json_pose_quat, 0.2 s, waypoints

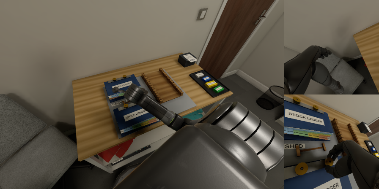R 408 -293 85, 1 0 -100, 60 -80 0, 19, tips 15 29 124, 25 63 125, 7 63 125, -10 43 56, -22 42 51. L 525 175 441, 0 0 -100, -100 0 0, 96, tips 15 12 123, 21 -106 124, 4 -106 125, -13 -107 122, -28 -104 102. Base. Head -38 50. Camera 53 -46 663, 50 -40 -77, -62 -79 0
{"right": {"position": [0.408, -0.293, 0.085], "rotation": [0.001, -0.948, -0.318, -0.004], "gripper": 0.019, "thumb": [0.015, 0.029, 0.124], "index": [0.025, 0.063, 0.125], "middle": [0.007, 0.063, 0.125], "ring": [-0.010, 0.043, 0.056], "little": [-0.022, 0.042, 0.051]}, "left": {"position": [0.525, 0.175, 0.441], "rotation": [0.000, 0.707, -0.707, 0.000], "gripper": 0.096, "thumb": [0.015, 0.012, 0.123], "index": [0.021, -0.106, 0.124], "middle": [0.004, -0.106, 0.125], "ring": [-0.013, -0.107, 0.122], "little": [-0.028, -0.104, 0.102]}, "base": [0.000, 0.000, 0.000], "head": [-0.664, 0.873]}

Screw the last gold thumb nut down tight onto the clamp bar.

{"right": {"position": [0.407, -0.293, 0.084], "rotation": [0.001, -0.850, -0.526, 0.001], "gripper": 0.024, "thumb": [0.015, 0.026, 0.124], "index": [0.025, 0.067, 0.125], "middle": [0.007, 0.066, 0.125], "ring": [-0.010, 0.042, 0.056]}, "left": {"position": [0.525, 0.174, 0.441]}}
